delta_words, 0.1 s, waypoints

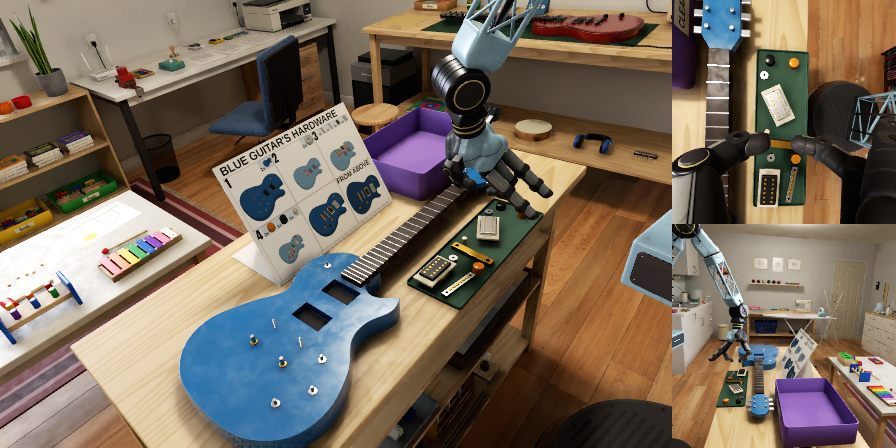R 257 545 846, 26 94 20, 72 -5 -69, 24, tips 0 -29 158, 30 121 160, 0 19 160, -30 121 160. Camera 698, -7 57 82, 99 12 0

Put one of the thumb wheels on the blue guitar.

R left 40 down 15 near 36 tipnear 8 cw 9 tipleft 9 close 7t500506500i500504497m500500500r500504497
